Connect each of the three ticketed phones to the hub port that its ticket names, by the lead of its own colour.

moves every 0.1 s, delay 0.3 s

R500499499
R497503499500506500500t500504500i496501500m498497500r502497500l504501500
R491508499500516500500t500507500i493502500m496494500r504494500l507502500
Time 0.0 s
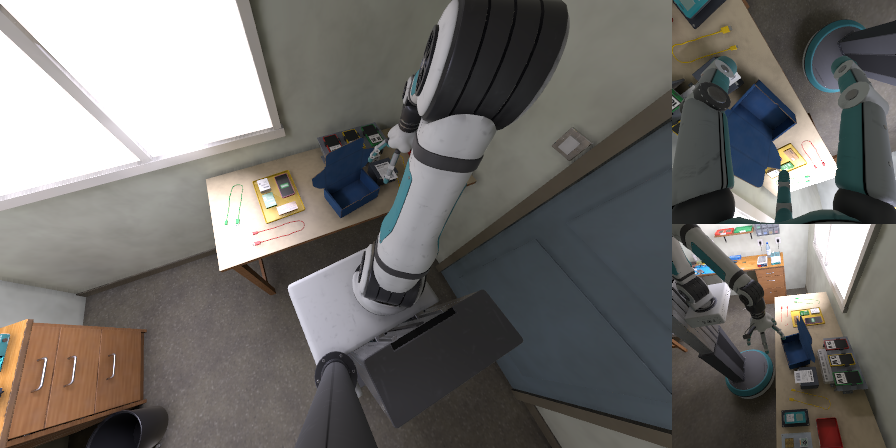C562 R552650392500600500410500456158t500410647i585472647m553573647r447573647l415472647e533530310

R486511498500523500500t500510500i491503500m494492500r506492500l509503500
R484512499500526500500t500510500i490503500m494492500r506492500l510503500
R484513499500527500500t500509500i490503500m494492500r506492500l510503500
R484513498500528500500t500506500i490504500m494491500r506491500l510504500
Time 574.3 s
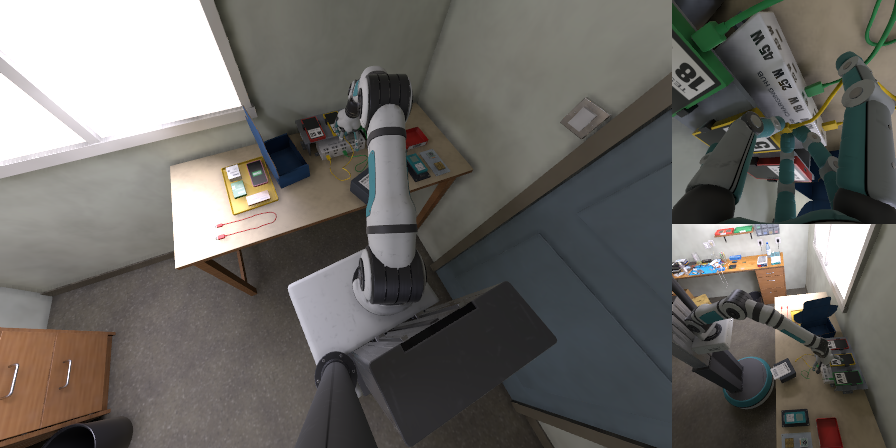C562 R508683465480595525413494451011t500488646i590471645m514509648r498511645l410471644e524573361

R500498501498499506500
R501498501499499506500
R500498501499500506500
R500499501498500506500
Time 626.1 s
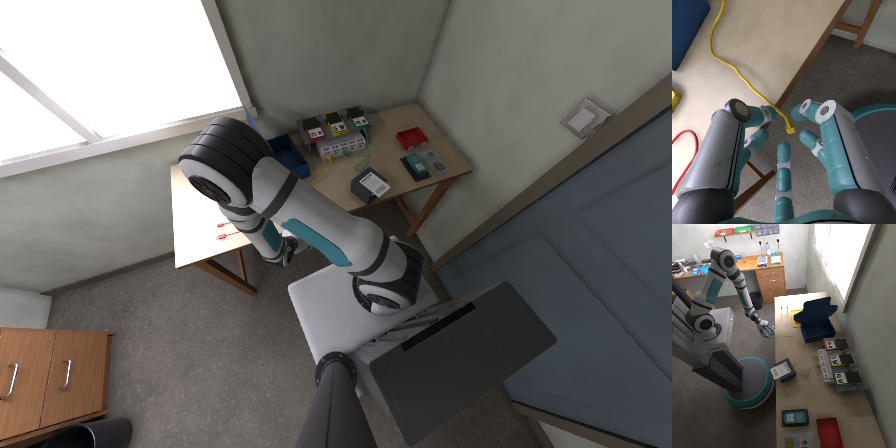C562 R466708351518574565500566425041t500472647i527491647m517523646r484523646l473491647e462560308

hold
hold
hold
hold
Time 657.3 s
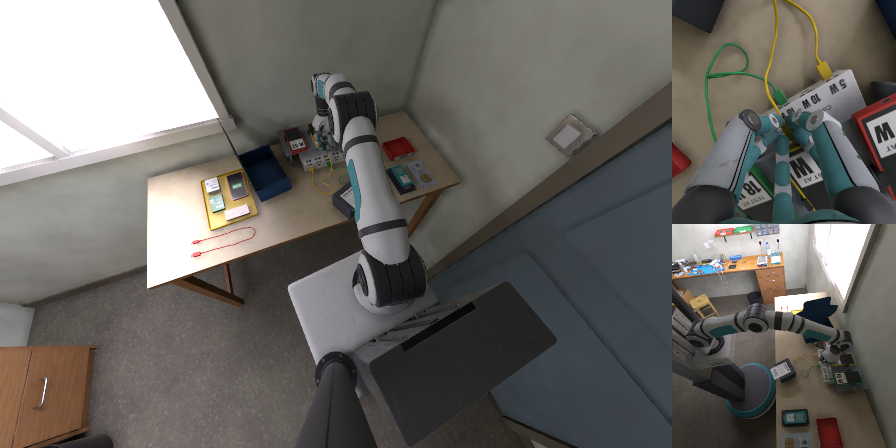C562 R489682446503598483458517589018t500485647i515495647m511515648r488513647l485495647e509584364

R499494498r509501498
Rr509498497
Rr506493496
Rm499503501r504491496
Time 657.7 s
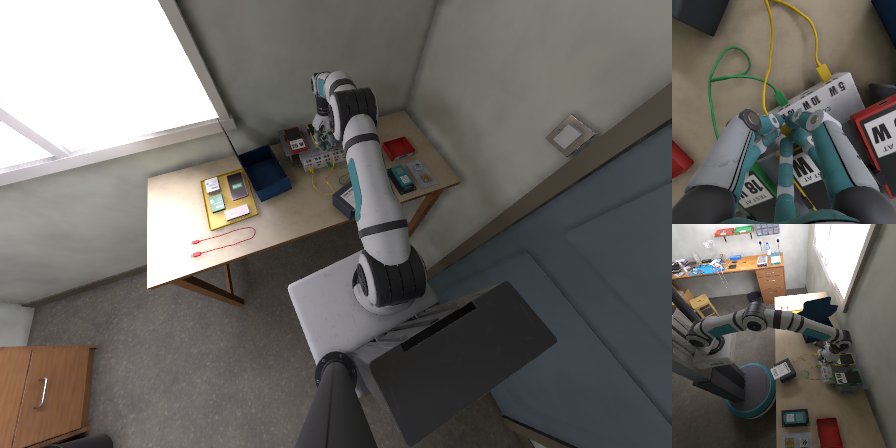C562 R489681445503598483458517589020t500485647i515495647m508513646r491522649l485495647e509582363

Rm503502502r500493498
Rm505502503r498493499
Rr498494499
Rm503502501
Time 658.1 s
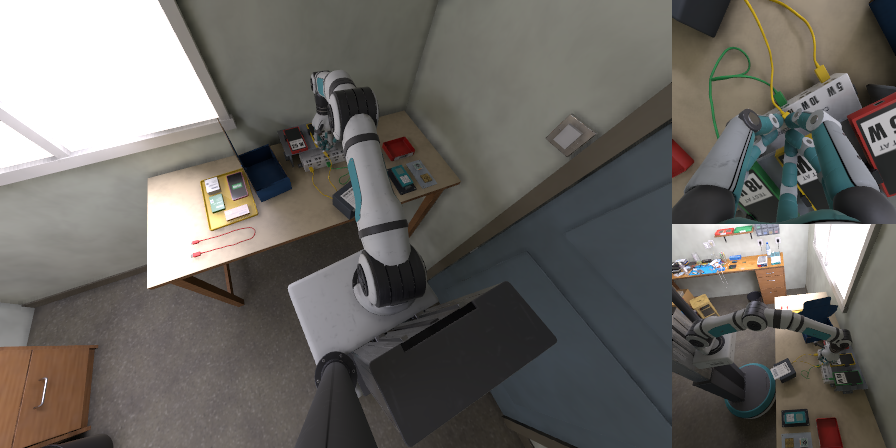C562 R489680444503598482458517589016t500485647i515495647m503510644r496522648l485495647e509581362

Rr497496500
Rm501501500
Rr498498500
hold
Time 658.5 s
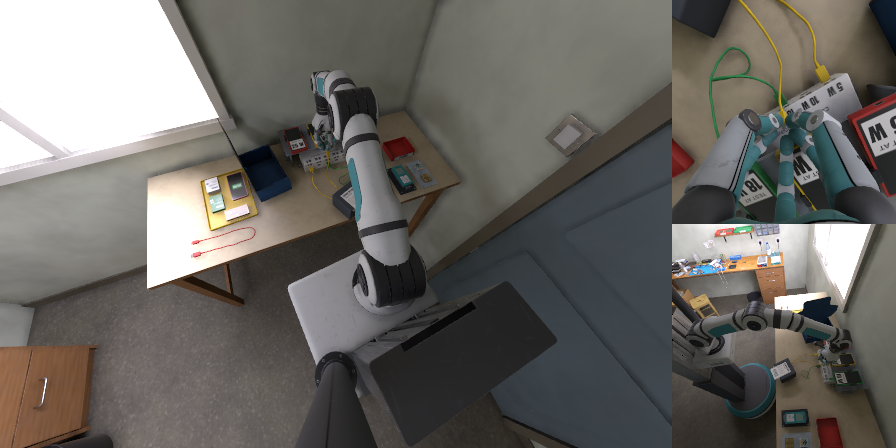C562 R489680444503598482458517589015t500485647i515495647m509512646r493515647l485495647e509581362

hold
hold
hold
hold
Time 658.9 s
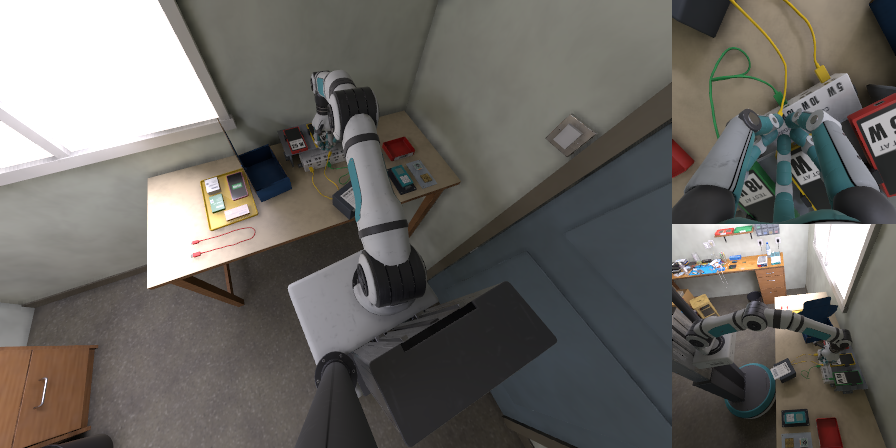C562 R489680444503598482458517589015t500485647i515495647m509513646r491513647l485495647e509581362

hold
hold
hold
hold
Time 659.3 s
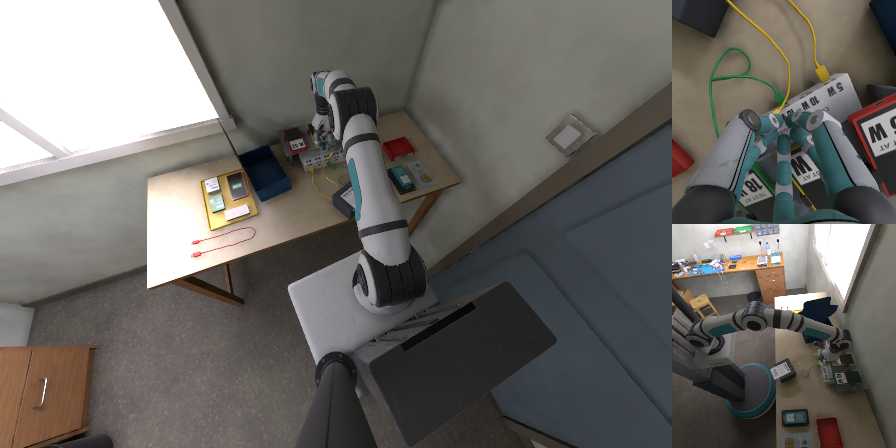C562 R489680444503598482458517589015t500485647i515495647m509513646r491513647l485495647e509581362

hold
hold
hold
hold
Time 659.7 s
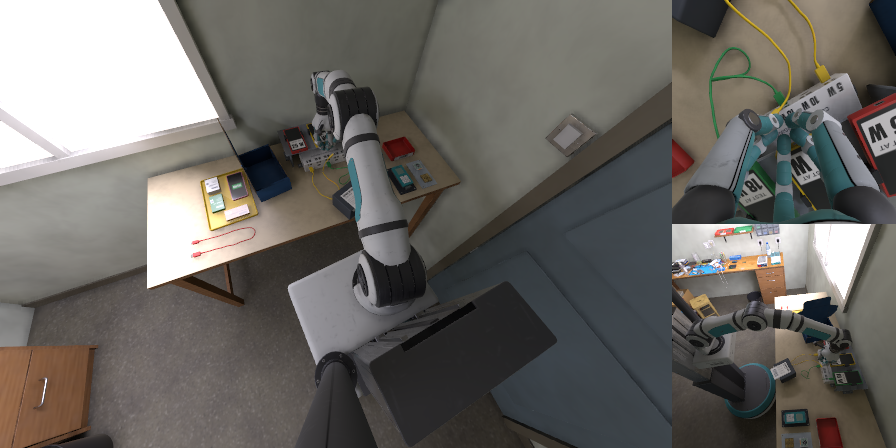C562 R489680444503598482458517589015t500485647i515495647m509513646r491513647l485495647e509581362

hold
hold
hold
hold
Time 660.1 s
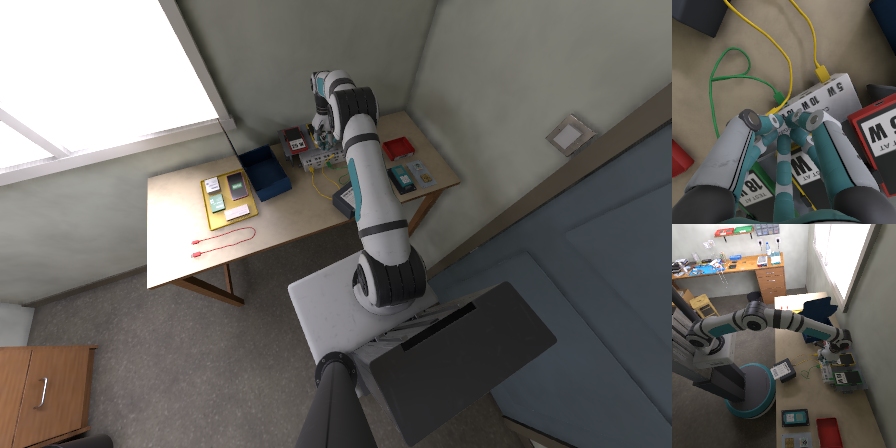C562 R489680444503598482458517589015t500485647i515495647m509513646r491513647l485495647e509581362

hold
hold
hold
R501498497500497500500t500498500i502499500m501502500r499502500l499500499
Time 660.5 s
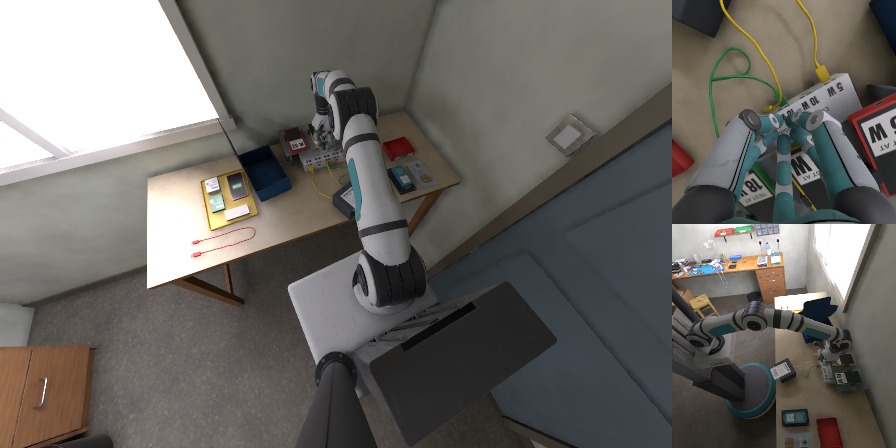C562 R489680444503598482458517589015t500485647i515495647m509513646r491513647l485495647e509581362

R501498496501494500500t500494500i505498500m503505500r497505500l495499499
R501498494502490501500t500494500i506498500m504505500r496505500l494498500
R501498491503486501500
R502498488504481501500t500498500
